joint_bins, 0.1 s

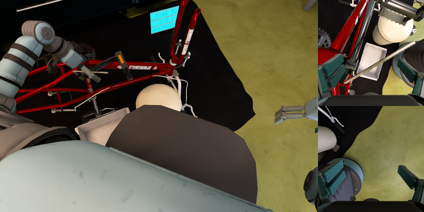R joints 31 24 83 22 -114 -3, 429 -354 629, 0 0 -100, 0 -100 0, 120. L joints 8 54 87 66 -84 -29, 381 434 623, 22 -21 -95, -46 -89 9, 119. Torso joints 133. Camera 78 22 1192, 40 15 -90, 35 -94 0

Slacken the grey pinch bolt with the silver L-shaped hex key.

128 128 128 128 128 128 255 129 125 128 125 128 141 255 128
